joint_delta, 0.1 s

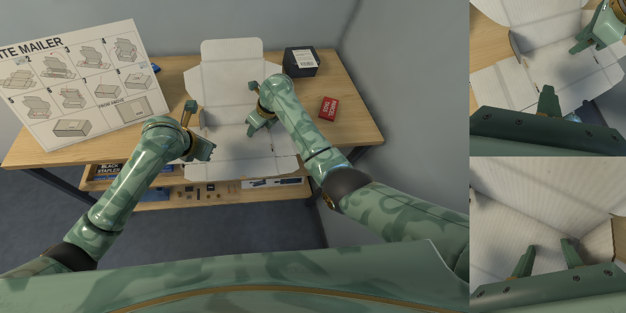R joints 39 2 -22 68 51 -104 14, 562 -117 837, 19 15 -97, 63 -78 0, 50. L joints 22 14 -37 111 48 -97 37, 461 45 904, 46 -33 -82, -59 -81 0, 0. Torso joints 385. Base. Camera 119 -6 1406, 51 -4 -86, -8 -100 0

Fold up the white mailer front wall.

R504501495475491529484499 L401524460560370608503500 B500500500
